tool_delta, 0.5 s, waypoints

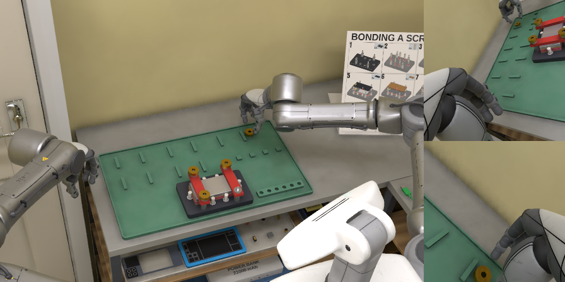R 168 1151 1270, -1 100 2, -50 -2 87, 21, tips 14 25 134, 17 76 135, 7 47 80, -11 44 71. L -249 1051 929, 0 100 0, -43 0 -90, 36, tips 14 -25 135, 26 -77 135, 7 -77 135, -11 -43 71. Base. Camera 2049, 3 69 72, 100 -5 0

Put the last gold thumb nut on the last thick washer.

R500500525500500500492t501506500i500495500m500500500r500500500 L500500500t500500500i500500500m500500500r500500500 B500500500
